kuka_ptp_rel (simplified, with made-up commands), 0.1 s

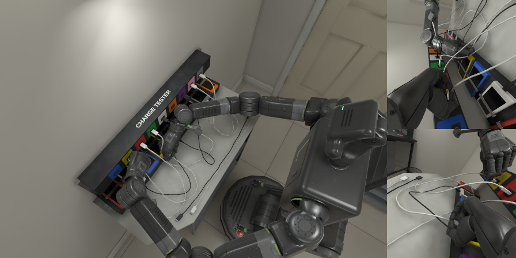R joints 71 2 -60 53 90 -61 -39, 559 125 53, -7 22 -97, 22 95 20, 0, tips 17 40 107, 19 53 109, 7 45 63, -10 43 56, -22 42 51. L joints 75 47 -54 74 102 -62 -95, 643 248 180, 70 -9 -71, 13 99 0, 0, tips 19 -37 105, 20 -54 106, 6 -43 71, -10 -40 63, -21 -39 57. Torso joints 279. Base. Camera 281 422 1049, 22 -42 -88, -89 -45 -1

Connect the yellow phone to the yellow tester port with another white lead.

R: PTP_REL {A1 0.00, A2 -0.02, A3 0.01, A4 -0.05, A5 0.01, A6 -0.01, A7 -0.03}
L: PTP_REL {A1 0.13, A2 -0.31, A3 0.03, A4 -0.63, A5 0.02, A6 -0.15, A7 -0.33}
L: SET_middle({middle_x 0.0, middle_y -0.1, middle_z -2.2})
L: SET_ring({ring_x 0.1, ring_y 0.1, ring_z -2.1})
